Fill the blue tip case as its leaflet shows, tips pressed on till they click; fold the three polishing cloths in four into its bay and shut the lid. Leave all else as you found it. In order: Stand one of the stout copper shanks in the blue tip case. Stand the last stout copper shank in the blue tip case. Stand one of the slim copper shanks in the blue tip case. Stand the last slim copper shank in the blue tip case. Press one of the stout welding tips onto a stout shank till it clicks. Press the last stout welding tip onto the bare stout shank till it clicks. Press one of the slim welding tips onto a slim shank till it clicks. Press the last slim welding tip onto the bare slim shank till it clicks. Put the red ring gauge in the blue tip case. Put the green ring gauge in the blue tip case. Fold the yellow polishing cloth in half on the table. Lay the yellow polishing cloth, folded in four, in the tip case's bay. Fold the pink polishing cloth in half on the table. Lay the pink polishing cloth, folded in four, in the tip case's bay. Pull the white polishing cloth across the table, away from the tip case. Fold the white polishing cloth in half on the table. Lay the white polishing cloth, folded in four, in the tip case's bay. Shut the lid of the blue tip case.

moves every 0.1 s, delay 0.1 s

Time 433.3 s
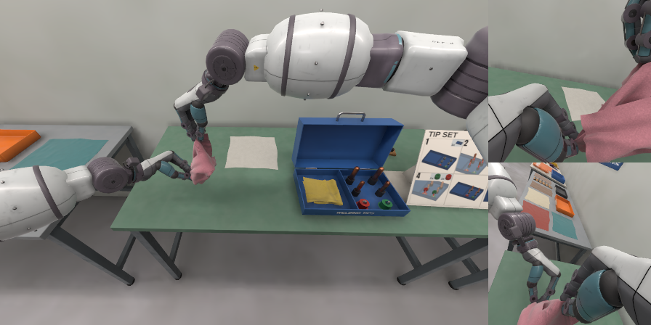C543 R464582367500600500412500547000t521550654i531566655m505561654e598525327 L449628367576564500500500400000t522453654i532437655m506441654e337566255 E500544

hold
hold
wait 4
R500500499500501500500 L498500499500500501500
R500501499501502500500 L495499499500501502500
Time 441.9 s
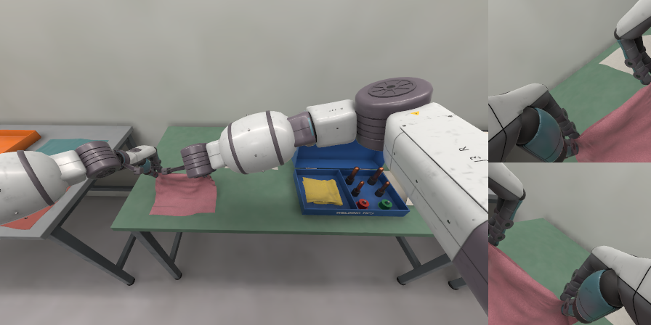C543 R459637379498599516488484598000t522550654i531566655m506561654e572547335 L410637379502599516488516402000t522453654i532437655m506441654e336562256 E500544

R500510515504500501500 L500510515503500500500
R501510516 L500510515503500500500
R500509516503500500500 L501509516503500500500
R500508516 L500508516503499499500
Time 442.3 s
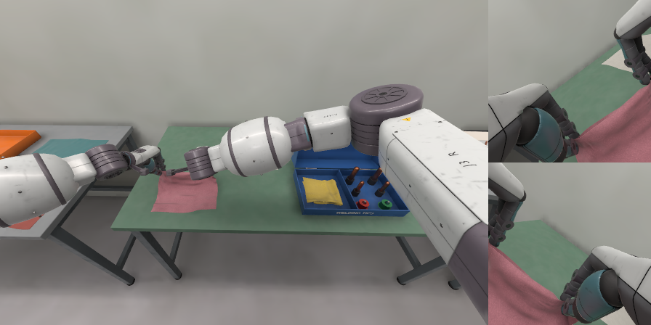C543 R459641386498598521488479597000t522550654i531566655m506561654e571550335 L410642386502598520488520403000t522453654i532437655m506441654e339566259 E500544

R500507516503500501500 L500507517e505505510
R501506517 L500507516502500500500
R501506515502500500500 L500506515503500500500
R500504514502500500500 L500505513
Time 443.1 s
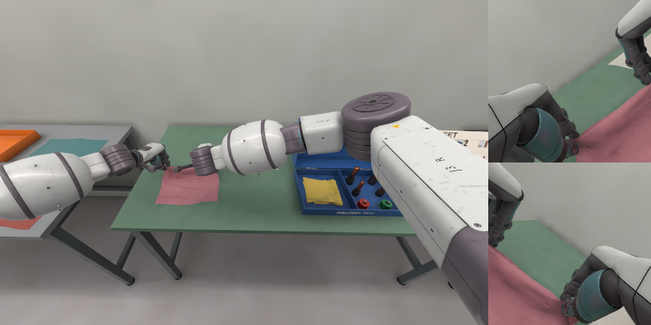C543 R459646397497597525489474596000t522550654i531566655m506561654e569555335 L410647397503597525489525404000t522453654i532437655m506441654e343570266 E500544

R500499500
hold
hold
hold
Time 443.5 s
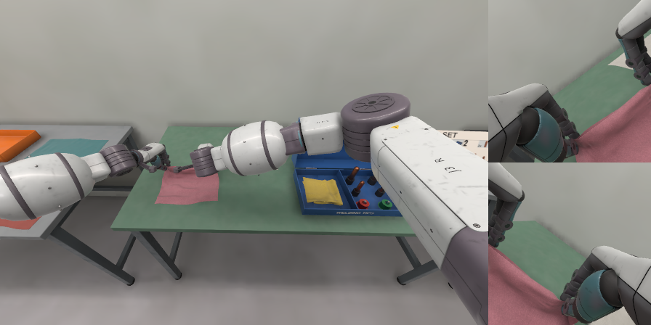C543 R459645397497596526489474596000t522550654i531566655m506561654e568554335 L410646397503597525489526404000t522453654i532437655m506441654e343571266 E500544

R500501500 L500501499
R500502499499500500500 L500502498499500500500
R500505497497500500500 L500504497497500500500
R500506496496500500500 L500506496496501501500
R500508495495500500500 L500508495495501501500
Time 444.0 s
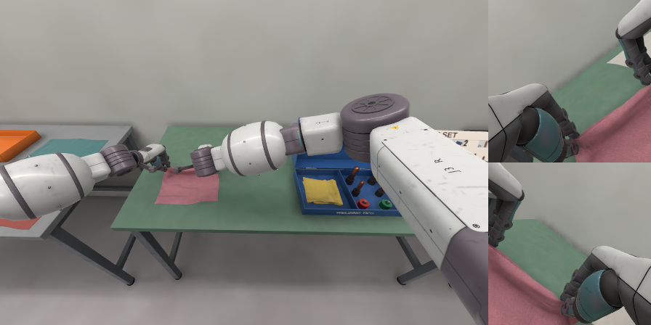C543 R459647396497597524488476596000t522550654i531566655m506561654e568555335 L410648396503597523488523403000t522453654i532437655m506441654e343570266 E500544

R499509494494500500500 L500508495495500501500
R499509494493500499500 L500508495494500501500
R500508494493500499500 L500508494493500501500
R500506495492500499500 L500507495492500501500
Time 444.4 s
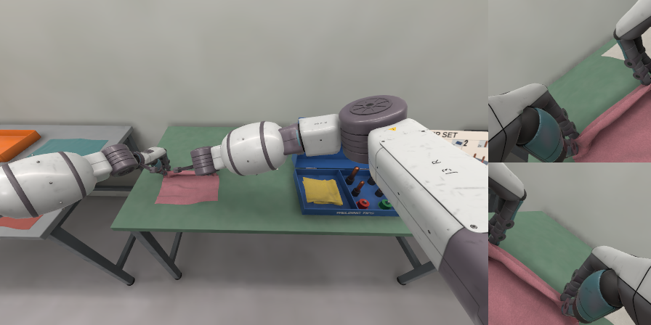C543 R459651394498599515488485598000t522550654i531566655m506561654e568556335 L410651393502599515487515402000t522453654i532437655m506441654e343570268 E500544

R500506494492500499500 L500506495492500501500
R499505495493500499500 L500505495492500501500
R499505496493500500500 L500505495493500501500
R500504497495500500500 L501503497495500500500
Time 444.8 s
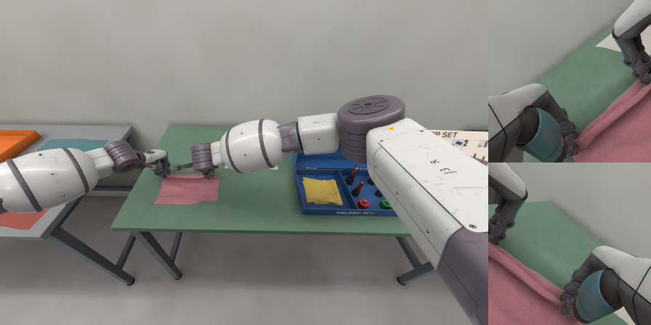C543 R459653391500600504488496599000t522550654i531566655m506561654e567556335 L410654390500600504487504401000t522453654i532437655m506441654e344569270 E500544

R501502498497500500500 L501502499
R500501499 L500501500499500500500
hold
hold
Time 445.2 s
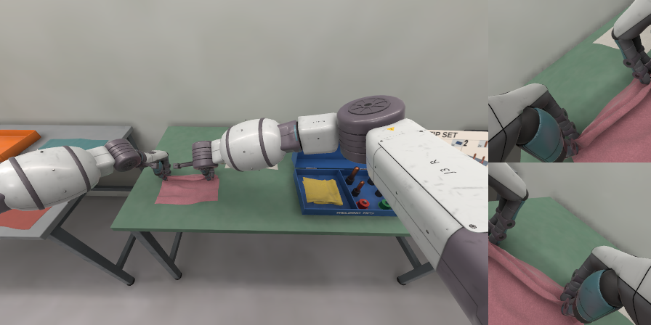C543 R459654390499600500488500599000t522550654i531566655m506561654e566556335 L410655390500600500487500401000t522453654i532437655m506441654e345569272 E500544

R500501500
R500501500499500499500 L500502500499500501500
R500502500
R500502501499500500500 L500502500
R501503500 L499502500
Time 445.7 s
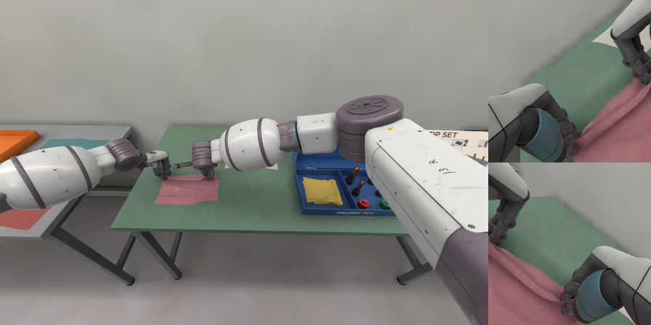C543 R459655390500600499488501599000t522550654i531566655m506561654e566556335 L410655390499600499487499401000t522453654i532437655m506441654e345569272 E500544

R500503500 L500503500
R500503499 L500503500
R500503500 L500503500
L500503500
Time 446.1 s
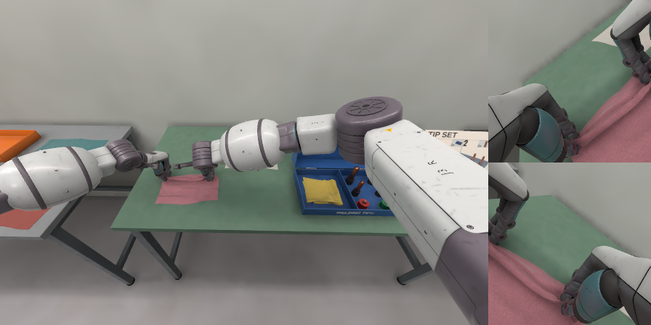C543 R459655390500600499488501599000t522550654i531566655m506561654e566556335 L410656390499600499487499401000t522453654i532437655m506441654e345569272 E500544

hold
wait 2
Rt502521492i498487495m501496498 L500502501t503475490i497516493m500503497
R500503502t500498498i499507500m500514501 L500502503t501498497i498492501m499487501
R500503504t499473500i499525501m500539503 L500502504t500524500i499469501m499465502
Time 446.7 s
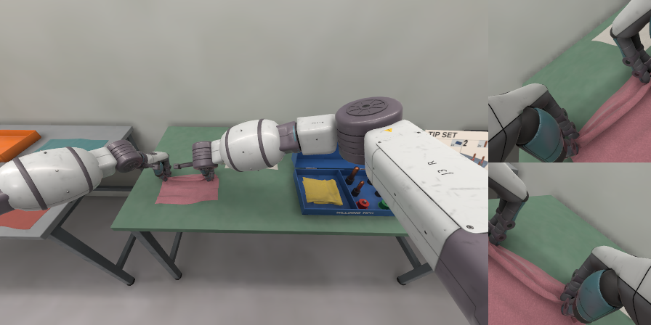C543 R459655390500600499488501599000t522550654i530566655m506561655e566557335 L410657390499600500487499401000t521453653i530436655m506440653e346570273 E500544

R500503505t500464500i500535500m500543502 L500502504t501532501i501462501m500460503
R501502504t500466500i500534499m500532499 L500502504t500534501i500467499m501473500
R501504504t500482499i499525496m501519497 L499503505t500517499i499477496m501485498
R501503505i499511498m501511497 L499503505t500506499i499485495m500491498
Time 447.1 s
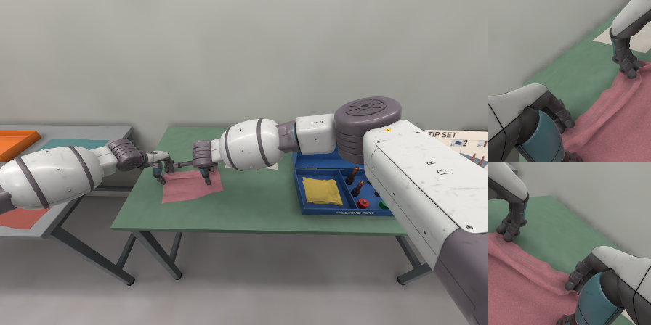C543 R458655392500600499488501599060t521519654i530598656m506600656e565557336 L410657392500600500487500401058t522481654i530402656m506403656e346570274 E500544

R500502505t500499500i500502500 L500501505t500501500i500494499m500492500
R500501504i500496501 L501501504i500503501m500495500
R500501504i501495501m499500500 L501501504i500507502
R500502504t500506500i500497501m499500502 L500501504
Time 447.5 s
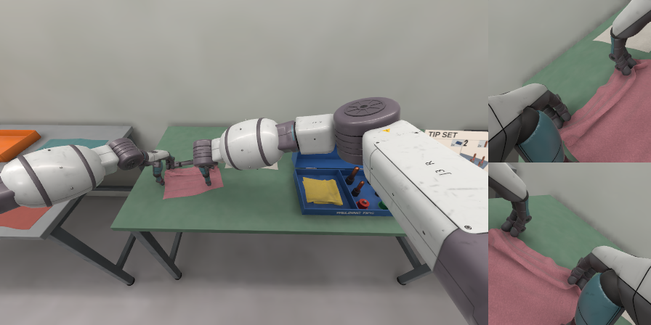C543 R459656393500600499488501599076t521513653i529607654m507610653e565557335 L410657393499600500487499401075t521488653i530391653m506394654e347570275 E500544

R500502504t501511499i500494500m499497501 L500501505
R500502504t501517498i500492500m500495501 L500501505t500498500m499501501
R500503504t501514498i500491499m500494500 L499501504m500503501
R500503504t500507500i500494500m500495501 L499501504m500503501
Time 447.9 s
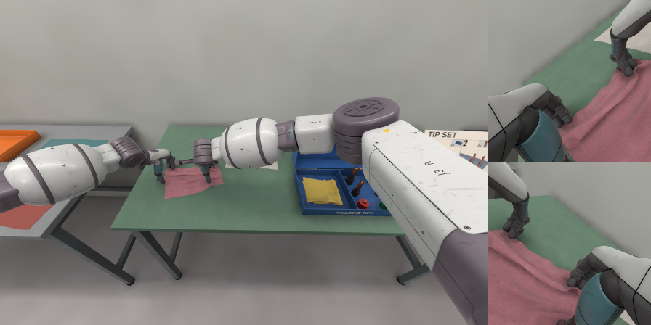C543 R459656395500600499488501599060t522523653i530600654m506608654e564557335 L410657395499600499487499401073t521488653i529397654m506393654e348570276 E500544

R500503504m500495500 L500501504m500502500
R500502503t499498501m500496501 L500502504m500501500
R501503503 L500502504t500501500
R501503504m500498500 L500502505
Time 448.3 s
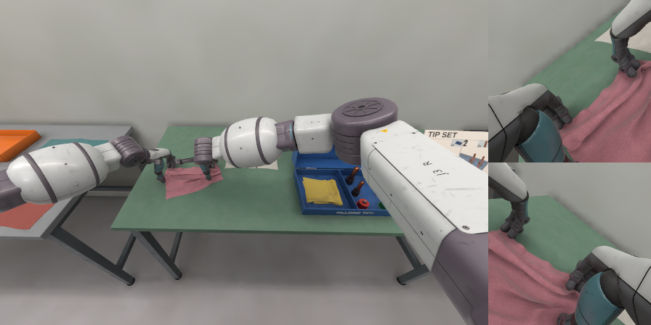C543 R459656397500600499488501599048t522529653i530594654m506601654e564557335 L410657397499600500487499401070t521487653i529397654m506397654e349571277 E500544

R500503504t500499500m500499500 L500503505
R500503505t500499500 L500503505t500499500
R500503505m500500501 L500502504
R500503504t500498501 L500502504i501500501
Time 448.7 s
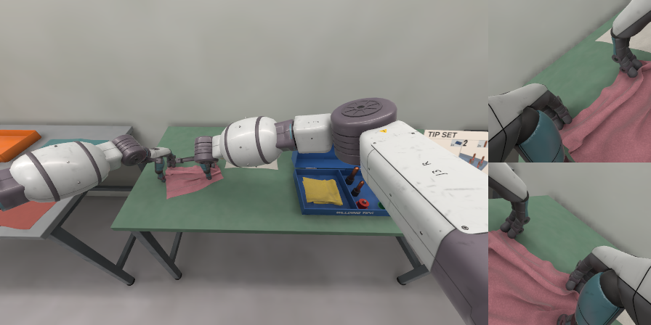C543 R459656398500600499488501599047t522528653i530593654m506599654e563557336 L410657398499600500487499401071t521489653i529397654m506398654e349571278 E500544

R500503504 L500502505t500498500
R500503504 L500503505t500498500m499499501
R500503504 L500503505m499499501
R499503504t500501500 L499503504
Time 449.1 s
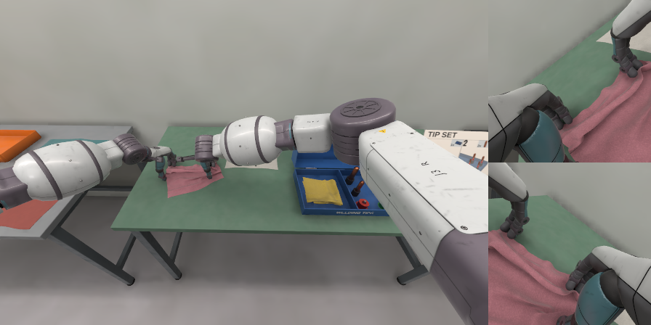C543 R459656400500600499488501599049t521526654i530593654m506597654e563557336 L410657400500600500487500401070t521487653i530397655m506397655e350572279 E500544

R499503505 L499503504i500499500
L500503504m500499500
R500503502m500501501
hold
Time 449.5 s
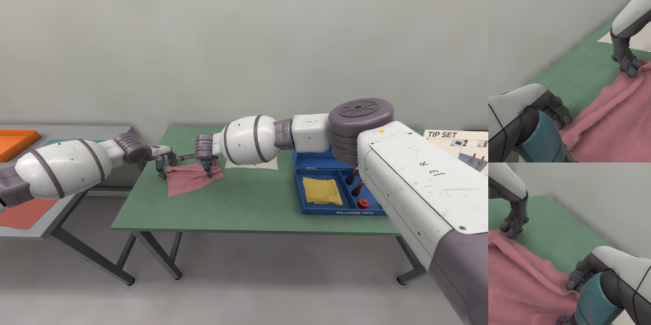C543 R459656401500600499488501599048t522527654i530593654m506597654e562557336 L410657401499600500487500401070t521487653i530397655m506397655e351572280 E500544

Lm500499500
hold
R500502500 Li500499499m500499500
R500500500
R500495500
R499490500
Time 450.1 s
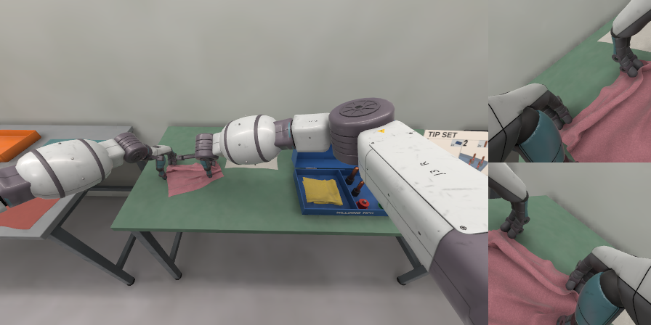C543 R459655401500600499488501599049t522527654i530594654m506597655e562557336 L410657401499600500487500401070t521487653i530396654m506397654e351572280 E500544

R499485500 Li500501501
R500482500t500495500m500496500
R502481499t500491500i500504501m500500499
R504482497500500500500t500489500i500507501m500504500
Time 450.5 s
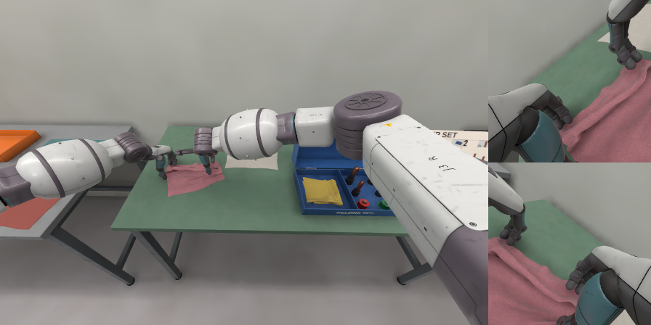C543 R459648401500600499488501599050t521525654i530594654m506596655e564554336 L410657401499600500487500401070t521487653i530397655m506397654e351572280 E500544

R506483495t500490500i500508500m500507500
R507483494
R508485493m500503500
R509486492
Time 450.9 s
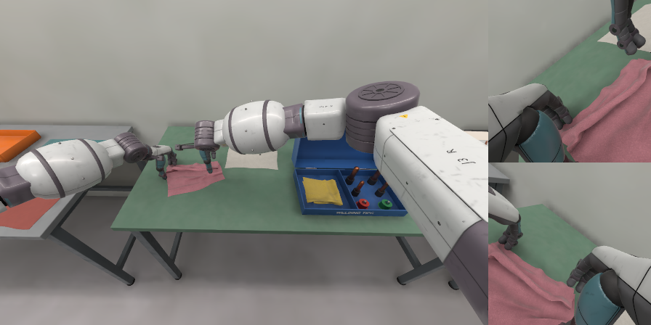C543 R462640398500600499488500599069t521513654i530603655m506603655e569548336 L410657401499600500487500401070t521487653i530397655m506397654e351572280 E500544

R510485492
R509485492 Li500500499
R509486492
R508487493 Lm501499501
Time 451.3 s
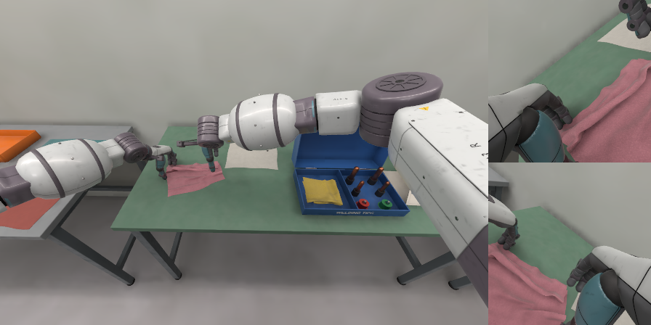C543 R466635395500600500488500599070t521513654i530603655m506603655e574544335 L410657401499600500487500401070t521487653i530397654m506397654e351572280 E500544

R506490495
R504495497 Li500500501
R502498498
hold
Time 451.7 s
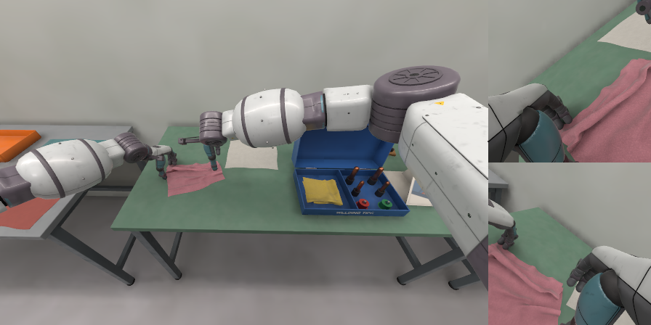C543 R468631393500600499488501599070t521513654i530603655m506603655e578541335 L410657401499600500487500401070t521487653i530396654m506396655e351572280 E500544

Lm500499500
hold
Lm499499500
hold
Rt500502500i500498500m500498500 L500502500t500498500i500501499m500501500
R501500500500500501500t500506500i500495500m500495500 L500500499t500495500i500504500m500505500
R503499498500500502500t500509500i500492500m500491500 L500496499500501499500i500505500
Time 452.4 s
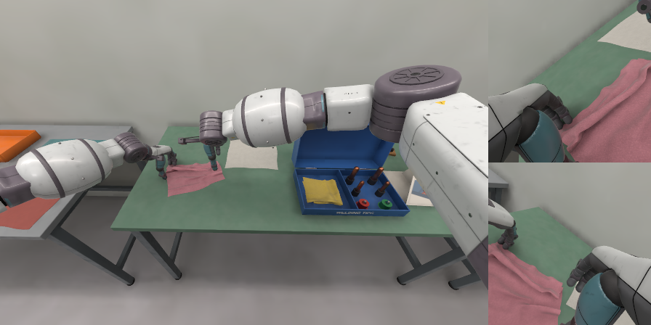C543 R468631392499600499488501599066t521515654i530601655m506601655e578541334 L410657401499600500487500401068t521486653i530398654m506398654e351572280 E500544

R507497495500500505500t500510500i500490500m500490500 L501489498500502499500t500495500i500505500m500505500
R510495492500501508500t500504500i500497500m500498500 L502482497500503500500t500496500m500501500
R513493489499501510500t500499500m500499500 L503480494500506500500t501485498i500509499m500505499
R514493488499501512500t500500499i500498500m500498500 L505482491500510500500t500501500i500501500m500501500
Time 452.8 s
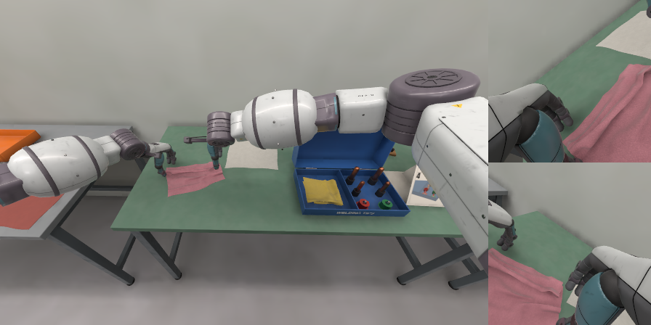C543 R471629390491600499489500599051t522523654i530594655m506594655e585542333 L411651400500600500484500401058t522480653i530403654m506402654e350570279 E500544

R515493488499501512500t500503500i500497500m500498500 L507487489500513499500t500498500i500502500m500502500
R514494489499501512500t501512498i500491499m500496499 L508492488500515499500t499506501i500497501
R514493489498500512500t500502500i500498500m500498500 L509495486500517500500
R514495488498501512500t500505499i500496499m500497499 L510496485499518500500
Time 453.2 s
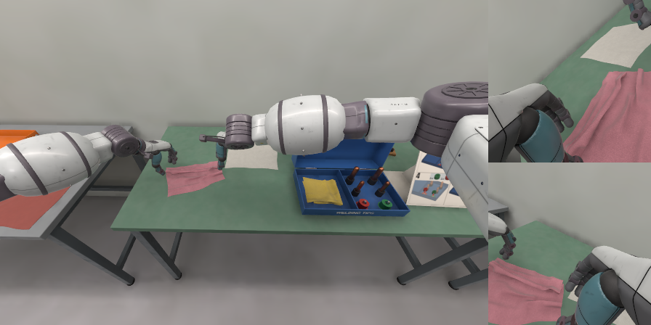C543 R476626385474597498490499600041t522528653i530589654m506591654e599545328 L414646395500600501464501407053t521478653i530405655m506404654e347567276 E500544

R513494488499501512500t499496501i500503501m500500501 L510495485499518500500e497493497
R512495488499501512500m500501500 L510495485499517499500e497493498
R511497489499501512500 L510496485499517499500
R509499488499502512500i500501500e526514483 L510499485499518500500
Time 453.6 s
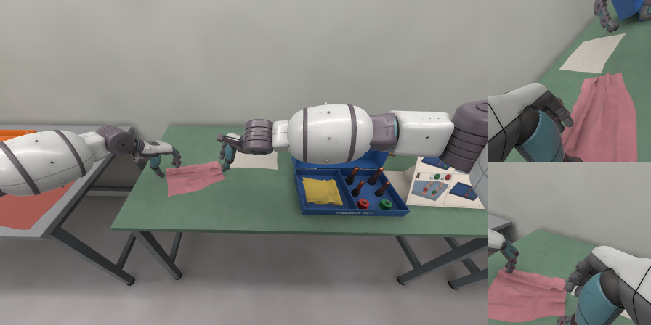C543 R481623379456590497492499600045t521526653i530591655m506591654e616552319 L419644388500600500439500421055t521480653i530404655m506404654e345564274 E500544

R508498488499502513500 L510501487500518500500
R507499489499502512500 L511506487499518500500
R507500489499502512500 L512510488499517500500
R506500488499502512500 L512512489499517500500
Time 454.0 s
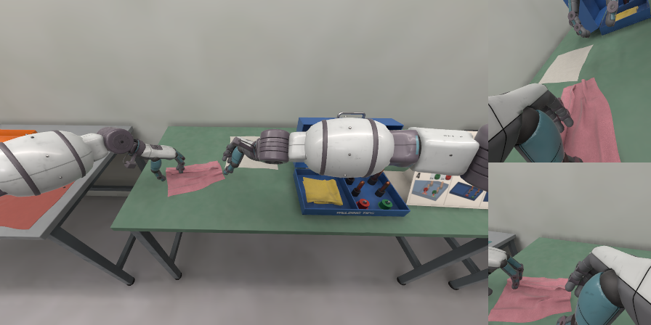C543 R483621375443582498495499600045t521525653i530591655m506591654e623556313 L423645383500600500422500437055t521480653i530404655m506404654e345565274 E500544

R507500488500502512500 L511514489499517500500
R506500488500502512500 L512513489499517500500
R505500490499502511500 L511512490499516500500
R505500491499502510500 L509511491499514500500
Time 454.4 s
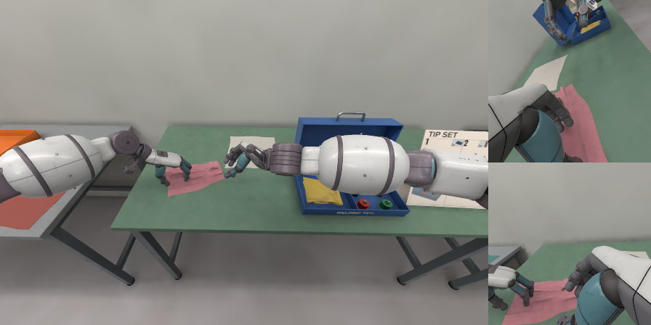C543 R486621369429570499498499600045t521525653i530591655m506591654e632567303 L428651378500600500408500461055t521480653i530404655m506404654e348570277 E500544

R503500493500502507500 L507508494500510500500e505502506
R502501496500501504500 L504505496500506500500
R500500498500500502500 L501501499
hold
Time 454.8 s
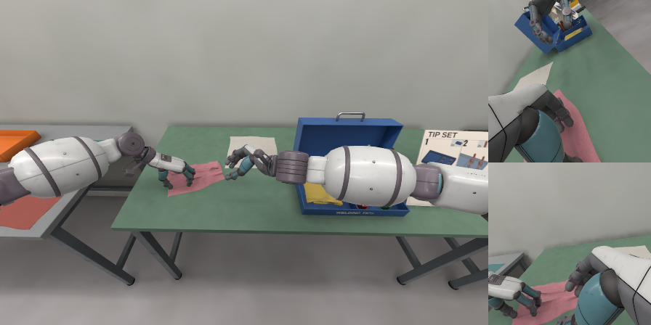C543 R486621368424565500500500600045t521525653i530591655m506591654e634571300 L430654376500600500404500471055t521480653i530404655m506404654e350571279 E500544

L500500500
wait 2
L500502500
L500503500
L500504500
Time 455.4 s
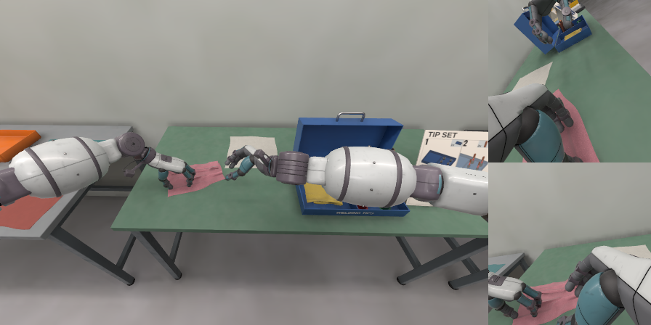C543 R486621368424565500500500600045t521525653i530591655m506591654e635572299 L430654376500600500404500470055t521480653i530404655m506404654e350571279 E500544

L500504500
L500504500
L500504500
L500504500
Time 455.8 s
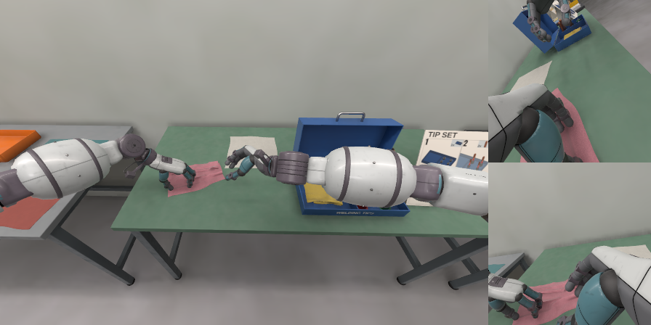C543 R486621368424565500500500600045t521525653i530591655m506591654e635572299 L430655376500600500404500470055t521480653i530404655m506404654e350572279 E500544

L500504500
L500504500
L500504500
hold
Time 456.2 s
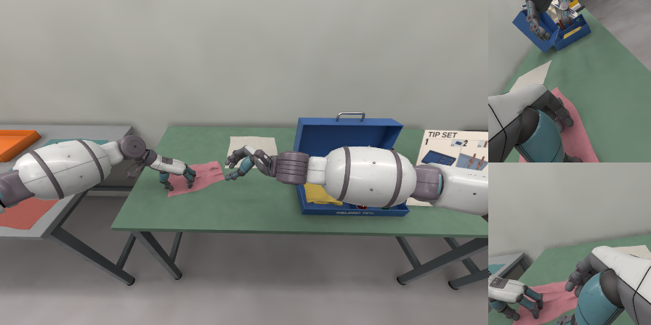C543 R486621368424565500500500600045t521525653i530591655m506591654e635572300 L430657376500600500404500470055t521480653i530404655m506404654e350572279 E500544

Li500499499
hold
hold
L500504500t500501500
Li500500501m500499500
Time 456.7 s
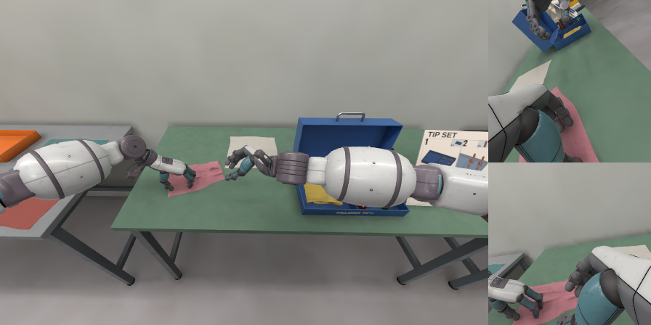C543 R486621368424565500500500600045t521525653i530591655m506591654e634572300 L430657376499600500405499470055t521480653i530404654m506404654e350572279 E500544

hold
hold
hold
hold
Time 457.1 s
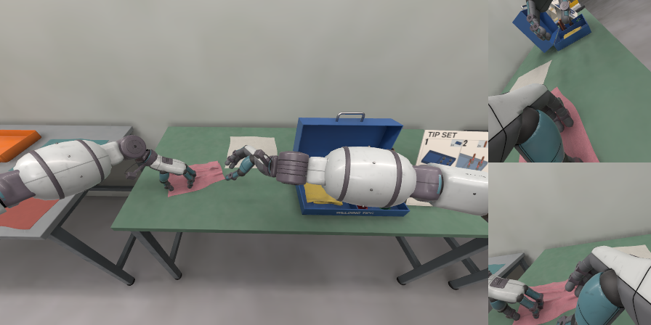C543 R486621368424565500500500600045t521525653i530591655m506591654e634572300 L430657376500600500404500470056t521480653i530404655m506403654e350572279 E500544

hold
Li500499500
L499504499500500500500
hold
Li500499500
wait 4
Lt500497500i500503500m500503500
Lt500495500i500505500m500505500
hold
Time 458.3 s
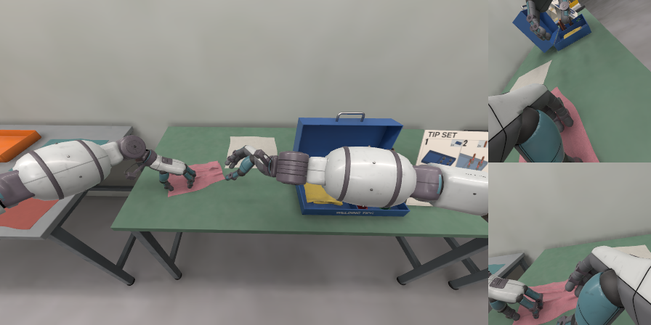C543 R486621368424565500500500600045t521525653i530591655m506591654e634572300 L430657376500600500405500470055t521480653i530404655m506404654e350572279 E500544

Lt500496500i500505500m500505500
Lt500496500i500505500m500505500
Li500505500
Lt500496500i500505500m500504500
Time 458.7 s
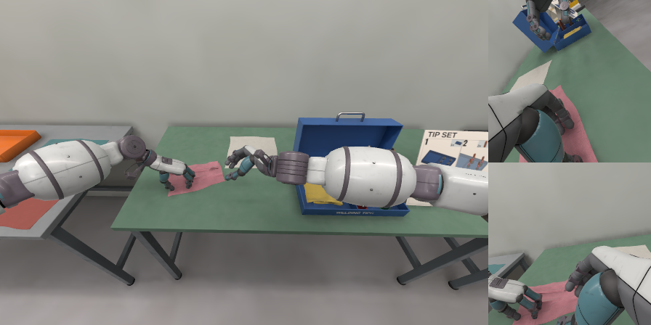C543 R486621368424565500500500600045t521525653i530591655m506591654e634572300 L430657376500600500405500470045t521476653i530410655m506411654e350572279 E500544

Lt500496500i500505500m500504500
Lt500495500i500505500m500504500
Li500505500m500504500
Lt501495500i500505500m500504500
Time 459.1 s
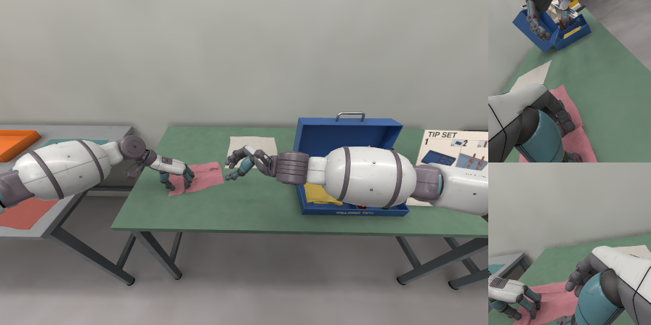C543 R486621368424565500500500600045t521525653i530591655m506591654e634572300 L430657376500600500405500470035t521472653i530417655m506416654e350572279 E500544

Lt501495500i500505500m500504500
Lt500495500i500505500m500504500
Lt500495500i500505500m500504500
Lt500495500i500505500m500504500
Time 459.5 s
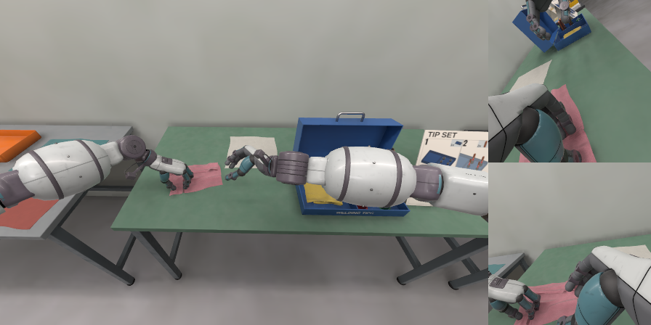C543 R486621368424565500500500600045t521525653i530591655m506591654e634572300 L430657376500600500405500470026t521468653i530422655m506420654e350572279 E500544

Lt500495500i500505500m500505500
Lt500494500i500505500m500505500
Lt501494500i500505500m500505500
Lt501494500i500505500m500505500
